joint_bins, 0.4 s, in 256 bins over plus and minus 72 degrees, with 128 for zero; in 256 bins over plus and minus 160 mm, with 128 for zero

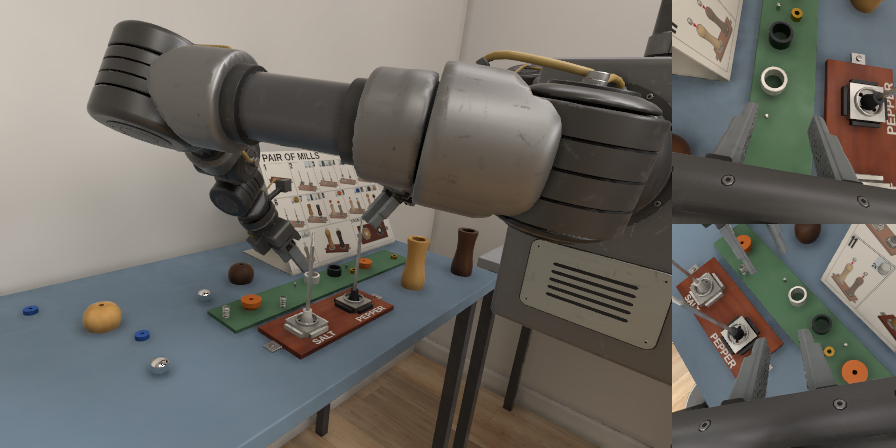R joints 110 35 -118 124 -30 -9 -70, 505 -79 159, 28 58 -76, 90 -44 0, 29. L joints 96 29 -117 91 -30 24 -112, 568 80 77, -4 -64 -77, -100 6 0, 50. Torso joints 729. Camera -19 605 392, 65 -71 -28, -72 -69 9

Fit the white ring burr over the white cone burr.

129 128 128 129 126 125 134 68 125 123 129 122 129 128 128 116 128
